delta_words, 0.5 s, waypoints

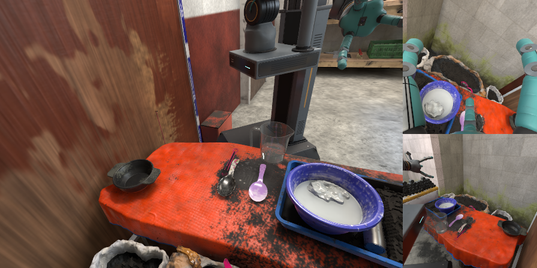R 373 84 468, -30 18 -94, -95 1 31, 142, tips 0 -82 147, 71 41 147, -71 41 147. Camera 1024, -7 54 84, 99 12 0

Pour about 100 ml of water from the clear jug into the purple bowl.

R left 88 down 60 away 24 tipaway 21 cw 7 tipleft 8
